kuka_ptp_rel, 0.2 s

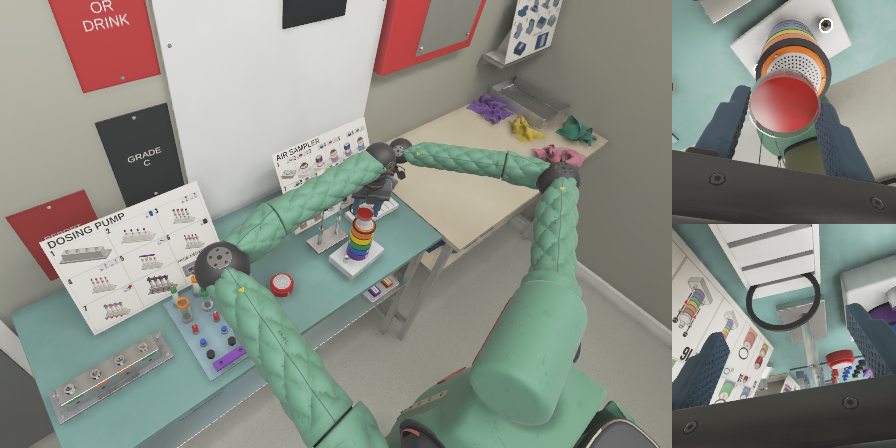R joints 107 65 -117 96 -51 62 109, 782 -405 104, 2 57 -82, -100 4 0, 94. L joints 97 5 -83 95 97 -97 50, 654 -247 245, 0 1 -100, -64 -77 0, 53. Torso joints 630. Base. Camera 130 460 1152, 44 -49 -75, -64 -76 12

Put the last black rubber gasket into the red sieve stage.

R: PTP_REL {A1 0.02, A2 -0.03, A3 -0.01, A4 0.03, A5 -0.03, A6 -0.02, A7 0.07}
L: PTP_REL {A1 -0.23, A2 -0.82, A3 -0.15, A4 -0.44, A5 -0.30, A6 0.21, A7 0.33}
L: GRIP(48.3)
